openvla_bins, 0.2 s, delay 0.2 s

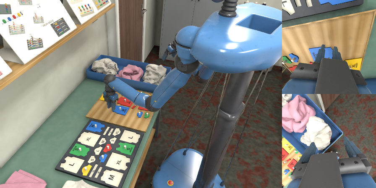R 217 -291 1807, -28 50 82, 80 -35 49, 94. L -201 91 1561, -3 79 61, -79 -39 48, 28. Base. Camera 1105, 2 -79 -62

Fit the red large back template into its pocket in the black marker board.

128 128 128 128 128 128 255 149 110 155 128 128 128 76 128 128 128
